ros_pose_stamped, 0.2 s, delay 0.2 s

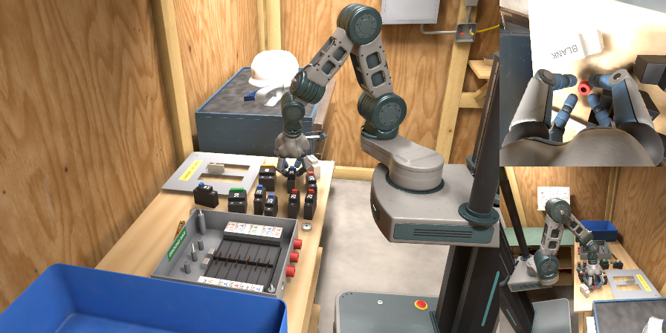R 419 -154 35, 4 -29 -96, 60 77 -21, 35, tips 0 -27 157, 27 0 157, 0 27 158, -27 0 157. Base. Camera 331 1069 704, 17 -87 -47, -99 -16 -6
pose: {position: {x: 0.4194, y: -0.1545, z: 0.0355}, orientation: {x: 0.308, y: 0.940, z: -0.135, w: 0.065}}
gripper: {position: 0.0349}
thumb: {thumb_x: 0.0000, thumb_y: -0.0271, thumb_z: 0.1571}
index: {index_x: 0.0272, index_y: 0.0000, index_z: 0.1573}
middle: {middle_x: 0.0000, middle_y: 0.0268, middle_z: 0.1576}
ring: {ring_x: -0.0270, ring_y: 0.0000, ring_z: 0.1574}
base: {forward: 0.0000, left: 0.0000, turn_left: 0.000}

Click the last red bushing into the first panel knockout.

pose: {position: {x: 0.4195, y: -0.1548, z: 0.0312}, orientation: {x: 0.308, y: 0.940, z: -0.134, w: 0.066}}
gripper: {position: 0.0071}
thumb: {thumb_x: 0.0000, thumb_y: -0.0175, thumb_z: 0.1548}
index: {index_x: 0.0137, index_y: 0.0000, index_z: 0.1541}
middle: {middle_x: 0.0000, middle_y: 0.0124, middle_z: 0.1534}
ring: {ring_x: -0.0134, ring_y: 0.0000, ring_z: 0.1541}
base: {forward: -0.0001, left: 0.0000, turn_left: 0.000}
